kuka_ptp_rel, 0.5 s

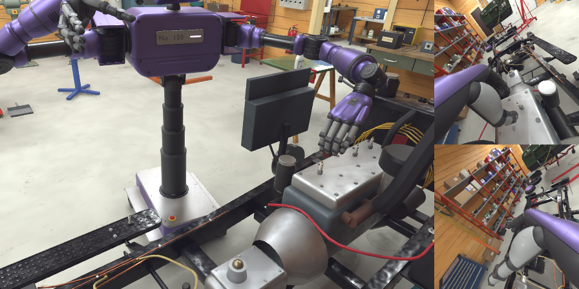R joints 75 75 -23 145 57 -98 148, 624 -460 1492, 85 45 -27, 43 -89 -14, 168, tips 26 -19 216, 37 182 218, 7 183 219, -22 184 213, -49 181 180. L joints 91 41 -91 56 129 -69 -63, 915 384 1016, -4 -9 -99, -32 94 -8, 74, tips 27 -32 218, 37 -133 219, 7 -132 219, -22 -134 213, -48 -137 191. Torso joints 492. Camera 1799 -675 1677, -77 43 -47, 47 88 5

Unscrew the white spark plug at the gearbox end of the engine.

R: PTP_REL {A1 -0.19, A2 0.12, A3 -0.01, A4 0.05, A5 -0.08, A6 0.17, A7 0.07}
L: PTP_REL {A1 -0.82, A2 -6.31, A3 -0.18, A4 -7.98, A5 -0.34, A6 -9.60, A7 -17.68}
L: GRIP(74.6)
SET_torso({t1 0.9})
